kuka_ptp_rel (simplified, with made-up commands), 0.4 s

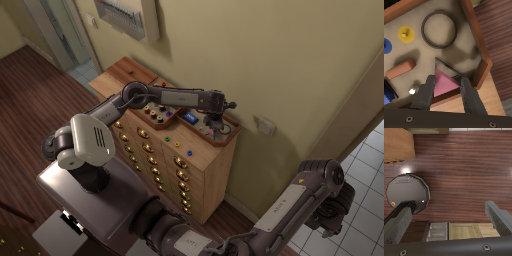R joints 7 140 -15 97 -78 49 92, 348 -529 279, 0 0 -100, 0 -100 0, 110. L joints 107 -15 -129 49 -66 40 -57, 580 -57 66, 0 0 -100, -56 -83 0, 38. Torso joints 883. Base. Camera -11 -400 1087, 44 35 -83, 59 -80 -2

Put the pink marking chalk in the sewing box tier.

R: PTP_REL {A1 0.08, A2 -0.01, A3 -0.04, A4 0.06, A5 0.00, A6 -0.03, A7 0.01}
L: PTP_REL {A1 -2.92, A2 -0.14, A3 -0.66, A4 -0.54, A5 1.75, A6 -2.07, A7 0.69}
L: GRIP(32.7)
